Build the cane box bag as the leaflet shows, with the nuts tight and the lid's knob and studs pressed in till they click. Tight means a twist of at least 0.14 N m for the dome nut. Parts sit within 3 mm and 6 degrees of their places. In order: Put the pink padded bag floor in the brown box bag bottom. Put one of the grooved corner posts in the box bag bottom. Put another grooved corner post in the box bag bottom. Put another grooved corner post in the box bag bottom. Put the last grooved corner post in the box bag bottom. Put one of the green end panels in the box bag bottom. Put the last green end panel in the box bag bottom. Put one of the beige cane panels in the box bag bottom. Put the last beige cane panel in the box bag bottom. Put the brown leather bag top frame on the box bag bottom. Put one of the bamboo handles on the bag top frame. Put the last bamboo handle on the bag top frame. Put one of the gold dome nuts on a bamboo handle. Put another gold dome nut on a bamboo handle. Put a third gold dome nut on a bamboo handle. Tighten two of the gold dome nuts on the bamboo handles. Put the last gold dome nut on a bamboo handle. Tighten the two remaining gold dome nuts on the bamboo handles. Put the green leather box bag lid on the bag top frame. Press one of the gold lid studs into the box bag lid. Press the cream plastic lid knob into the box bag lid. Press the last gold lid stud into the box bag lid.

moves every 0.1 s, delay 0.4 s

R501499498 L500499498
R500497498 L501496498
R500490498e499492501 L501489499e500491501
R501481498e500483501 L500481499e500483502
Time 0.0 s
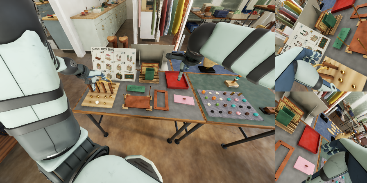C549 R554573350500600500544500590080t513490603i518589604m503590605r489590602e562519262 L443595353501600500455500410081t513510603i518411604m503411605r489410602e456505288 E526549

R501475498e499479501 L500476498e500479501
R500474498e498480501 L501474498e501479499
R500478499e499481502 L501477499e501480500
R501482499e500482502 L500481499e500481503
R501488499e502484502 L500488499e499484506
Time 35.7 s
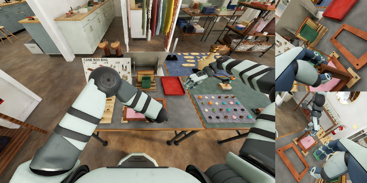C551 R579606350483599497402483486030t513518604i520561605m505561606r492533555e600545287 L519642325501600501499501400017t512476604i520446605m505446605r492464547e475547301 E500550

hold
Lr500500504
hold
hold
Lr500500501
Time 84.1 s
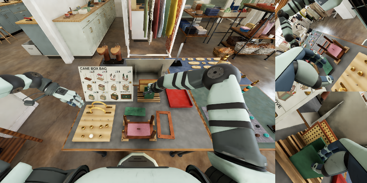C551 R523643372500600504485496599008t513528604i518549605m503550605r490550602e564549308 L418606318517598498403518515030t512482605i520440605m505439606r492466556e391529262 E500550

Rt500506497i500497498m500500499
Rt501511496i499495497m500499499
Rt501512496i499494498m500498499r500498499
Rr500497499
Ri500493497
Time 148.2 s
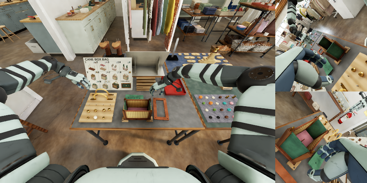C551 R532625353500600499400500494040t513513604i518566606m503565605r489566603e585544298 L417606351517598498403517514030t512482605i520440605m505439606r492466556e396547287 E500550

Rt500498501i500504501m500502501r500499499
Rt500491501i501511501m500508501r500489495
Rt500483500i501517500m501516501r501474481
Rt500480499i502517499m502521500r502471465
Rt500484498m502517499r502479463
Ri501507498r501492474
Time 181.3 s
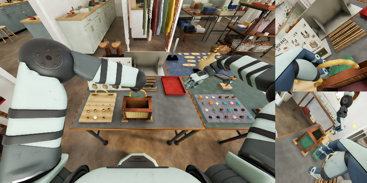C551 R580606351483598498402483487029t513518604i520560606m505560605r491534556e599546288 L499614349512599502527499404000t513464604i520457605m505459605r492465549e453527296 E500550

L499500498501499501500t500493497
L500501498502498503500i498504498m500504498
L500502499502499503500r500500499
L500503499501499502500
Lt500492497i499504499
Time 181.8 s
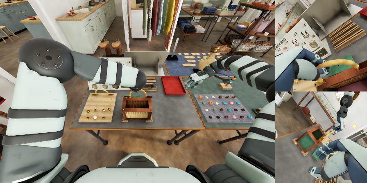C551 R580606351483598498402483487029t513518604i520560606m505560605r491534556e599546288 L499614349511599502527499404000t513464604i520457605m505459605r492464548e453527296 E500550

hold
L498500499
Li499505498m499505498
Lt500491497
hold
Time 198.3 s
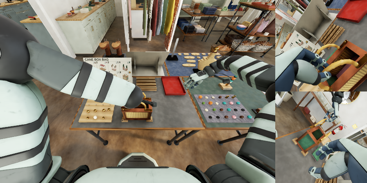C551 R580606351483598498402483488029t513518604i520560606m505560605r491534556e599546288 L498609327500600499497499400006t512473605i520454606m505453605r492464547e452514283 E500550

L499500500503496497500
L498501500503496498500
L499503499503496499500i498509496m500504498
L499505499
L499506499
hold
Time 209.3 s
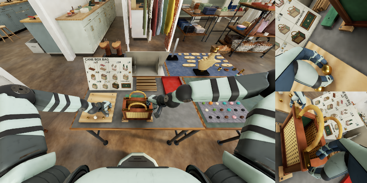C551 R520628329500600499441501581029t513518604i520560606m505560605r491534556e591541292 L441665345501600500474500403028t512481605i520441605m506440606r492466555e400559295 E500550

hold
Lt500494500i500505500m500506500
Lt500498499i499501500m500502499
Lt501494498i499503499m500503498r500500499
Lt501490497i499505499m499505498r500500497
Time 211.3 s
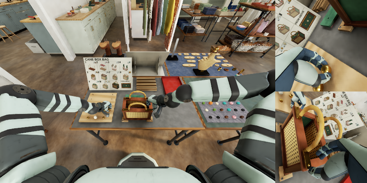C551 R520628329500600500441501581029t513518604i520560606m505560605r491534556e591541293 L441666345501600500474501403014t512474604i520446605m505448605r492465548e400560296 E500550

R502510497
R501509498
R500507499
R500505499
R500502500
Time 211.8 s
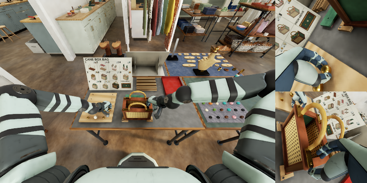C551 R521630329500600500441501581035t513515604i520564606m505564606r491534556e591542293 L441666345501600500474501403014t512474604i520447605m505448605r491464546e401560296 E500550

hold
R499500500
R499500501
hold
R500499499
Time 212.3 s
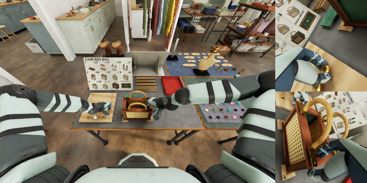C551 R521633329500600500441501581039t513514604i520565606m505565606r491534556e591544295 L441666345501600500474501403014t512474604i520447605m505448605r491464546e401560296 E500550

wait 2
R500499500
R499500501 Lt500490497
hold
R499500500
Rm500501500
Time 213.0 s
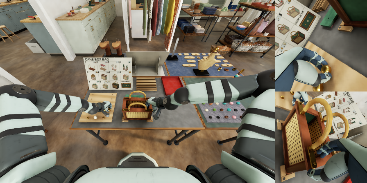C551 R520633329500600500441501581039t513513604i520565606m505565605r491534556e590544295 L441666345501600500474501403014t512474604i520447605m505448605r491464546e401560296 E500550

hold
hold
R503484499t500504500i500496500m500496500 L503483499
R509470500500498500500t500505500i500494500m500495500 L509466500
R523468504501490501500t500505500 L520456500
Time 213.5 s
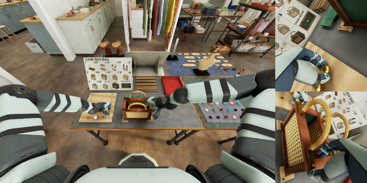C551 R520633330500600500441501581039t513513604i520565606m505565605r491534556e590544296 L441666345501600500474501403014t511474604i520447605m505448605r491464546e401560296 E500550

R538472509502481503500m500499500r500500499 L529453500
R548478515503477504500t500509499i500495499m500496499r500500498 L534451502e520467499
R551484517503475504500t500501500i500500499m500499500r501500500 L536451502e523468498
R550486518502474504500i500501500 L534452502
R549486518502474503500r500500501 L533453501
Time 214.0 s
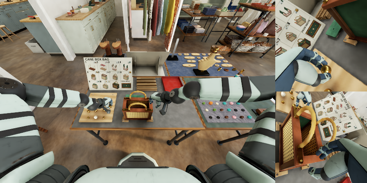C551 R527622332500600501433499574030t513518604i520560606m505561605r491534556e598540288 L448651345501600501474501403014t511474604i520447605m505448605r491464546e403551294 E500550

R549486517502474503500 L533453501
R549486517501474504500 L535455501
R549486517500474504500 L539456502
R548486517500475504500 L542460502
R539488514500479503500 L547472502
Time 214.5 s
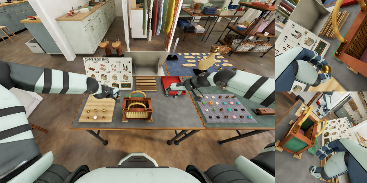C551 R554613342491600503407490535027t513520604i520560605m505559605r492534555e612547273 L466625346500600500474500403014t511474604i520447605m505448605r491464546e414532292 E500550

R527491509500485502500 L552486502
R513495504500492501500 L555494502e547505511
R503498500 L556499501500501500500t502490497e548510512
L553507501
L548517501
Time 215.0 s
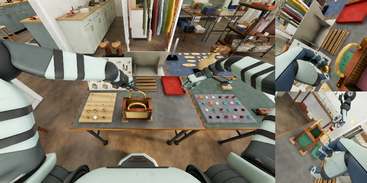C551 R578606351483599499402483492028t513519604i520560606m505559605r491534556e602545285 L490606347500600500474500403014t511474604i520447605m505448605r491464546e433520288 E500550

L533534500
L517547500
L505545500
L500534499
L499517498
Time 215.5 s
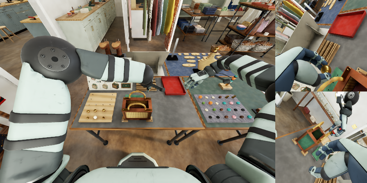C551 R580606351482598498402482488028t513519604i520560606m505559605r491534556e599546289 L518611349500600499474499404014t511474604i520447605m505448605r491464546e458525294 E500550

L499505498
hold
hold
hold
hold
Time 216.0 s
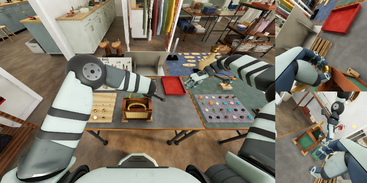C551 R580606351483598498402483488028t513519604i520560606m505559605r491534556e599546288 L521629349500600500474500404014t511474604i520447605m505448605r491464546e467537299 E500550

hold
hold
R498498498
R497498497 L498499498
hold
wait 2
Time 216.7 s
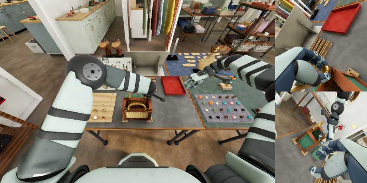C551 R580606351483598498402482488028t513519604i520560606m505559605r491534556e599546288 L521629349500600500474500404014t511474604i520447605m505448605r491464546e467537299 E500550

L499500500
L499502500
L499503500
L499503500
L499502499t502490497i499507498m501503499
L498502498
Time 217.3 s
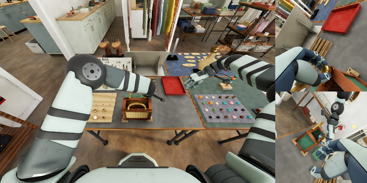C551 R580606351483598498402482488028t513519604i520560606m505559605r491534556e599545288 L521629349500600500474500404014t511474604i520447605m505448605r491464546e466537299 E500550

L498502498
L499502499
L499503499
Lt502492498i499506499
L499501498t502491497i499507498
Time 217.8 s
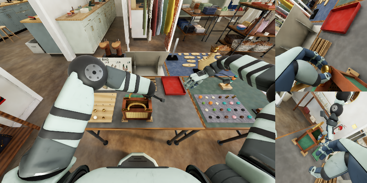C551 R580606351483598498402482488028t513519604i520560606m505559605r491534556e599545288 L521631349500600500474500404014t512474604i520447605m505448605r491464546e467538300 E500550

hold
L499499498
hold
hold
hold
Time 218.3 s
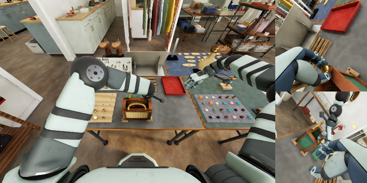C551 R580606351483598498402482488028t513519604i520560606m505559605r491534556e599545288 L521632349500600500474500404014t512474604i520447605m506447605r491464546e467539300 E500550

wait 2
Lt502494499i499505499m500503500
Lt500499500i500501500m500501500
Lt500501500i500499500m500499500
hold
Lt500501500i500499500m500499500
Lt500501500i500499500m500499500
Lt500504500i500496500m500496500
Li500496500m500495500
Lm500496499
L499499499t501502500i500499500r500501503
Lm500499500r501502505
Lt501502500r501502506
Lr500501505
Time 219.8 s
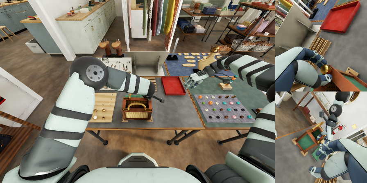C551 R580606351483598498402482488028t513519604i520560606m505559605r491534556e599545288 L521632349500600500474500404025t511479604i520441605m506442606r491464546e467539300 E500550

Lr500500504
Lr500500503
hold
hold
L499481499t500502501i499498500m500499500
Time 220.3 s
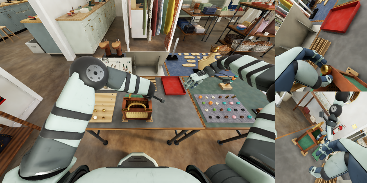C551 R580606351483598498402482488028t513519604i520560606m505559605r491534556e599545288 L521632349500600500474500404028t512481604i521441605m506440605r492466553e467539300 E500550

L499462499
L499449499t500501500
L495445498
L477455497
L457473495
L445488495
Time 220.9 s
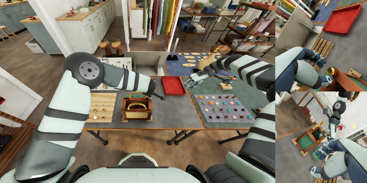C551 R580606351483598498402482488028t513519604i520560606m505559605r491534556e599545288 L521624349500600500474500404031t512482605i520439605m506439605r492466555e465534298 E500550

L439496495
L438500494e447497494
L439501493
L442510494
L446519494
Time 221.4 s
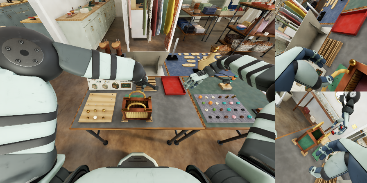C551 R579606351483598498402482488028t513519604i520560606m505559605r491534556e599545288 L505605348500600500474500404031t512482604i520439605m506439605r492466555e448520291 E500550

L451532495
L456541495
L459544495
L459544495e468534505
L458545494e467536502
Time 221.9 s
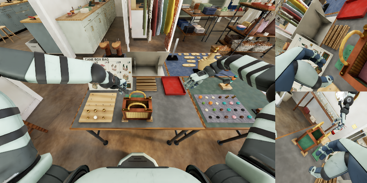C551 R580606351483598498402482488028t513519604i520560606m505559605r491534556e599546288 L474609345500600500474500404031t512482604i520439605m506439605r492466555e421521286 E500550

L458545495e470535499
L459545495e473535497
L460543495e476534495
L467536496e481530495
L475527496
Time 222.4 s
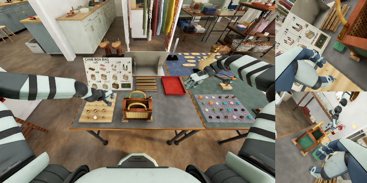C551 R580606351483598498402482488028t513519604i520560606m505559605r491534556e600546288 L451633343500600500474500404031t512482604i520439605m506439605r492466555e402537287 E500550

L486514497
hold
hold
hold
hold
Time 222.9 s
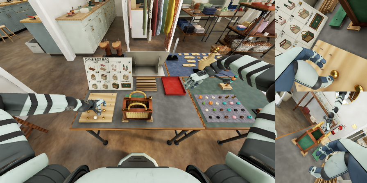C551 R580606351483598498402483488028t513519604i520560606m505559605r491534556e600546288 L432654342500600500474500404031t512482604i520439605m506439605r492466555e390553284 E500550

hold
L500500500
L501500500
hold
hold
hold
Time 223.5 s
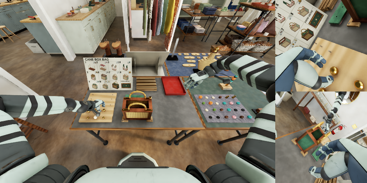C551 R580606351483598498402483488028t513519604i520560606m505559605r491534556e600546288 L431655342500600500474500404031t512482604i520439605m506439605r492466555e390554284 E500550

L500512502t500499500i500501500m499501500
L500523504t501494499i500503499m499503499r500500499
L500523503t500499500i500501500m500501500r500500501
L500517500t501495499i500503499m500503499r500500499
L500508498500499500500t500502500i500500501m500499500r500500501
hold
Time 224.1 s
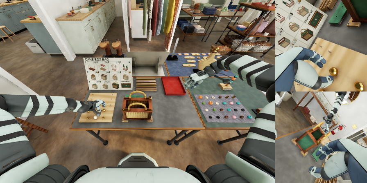C551 R580606351483598498402483488028t513519604i520560606m505559605r491534556e600546288 L431658342500600500474500404031t512482604i520439605m506439605r492466555e391555286 E500550

Lt500503501
Lt500500501i500502500m500501501
L499500500t500497500i500506499m500504500
Lt500495500i500507499m500505500
Lt500495500i500506500m500505500
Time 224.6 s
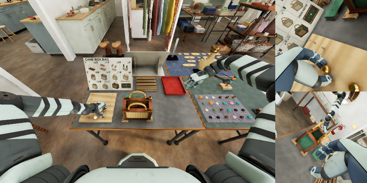C551 R580606351483598498402483488028t513519604i520560606m505559605r491534556e600546288 L431665343500600500474500403026t513480604i520441606m505441605r492466555e393560289 E500550

Li500504500m500505500
Lt500496500m500504500
Lt500498499i500501499m500501499
Lt500493498i500503499m500502498r500500498
Lt501489497i499505499m500504498
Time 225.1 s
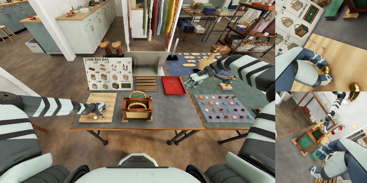C551 R580606351483598498402483488028t513519604i520560606m505559605r491534556e600546288 L431665343500600500474500403019t513477604i520447605m505445605r492466556e393561289 E500550

Li499505499r500500497
Li499505498m500506498
Lt500490497i499506498r500500498
Lt500494499i500504499m500505499r500500498
Lr500500498
